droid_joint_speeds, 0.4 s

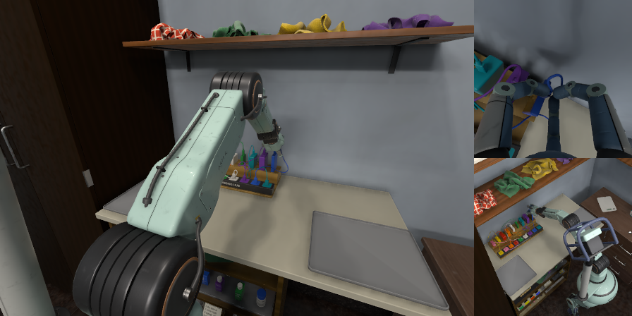R joints -1 48 70 -16 1 102, 826 7 184, 82 0 -57, 5 -100 7, 7, tips 0 -14 132, 7 5 130, -10 7 131. Torso joints 309. Base. Camera -150 -185 551, 85 35 -40, 38 -93 0

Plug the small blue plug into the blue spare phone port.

[0.00, 0.00, 0.00, 0.00, 0.00, 0.00, 0.85, 0.000, -0.008, 0.003, 0.003, 0.001, 0.002, -0.002, 0.001, 0.001, 0.000, 0.000, 0.000, 0.000]
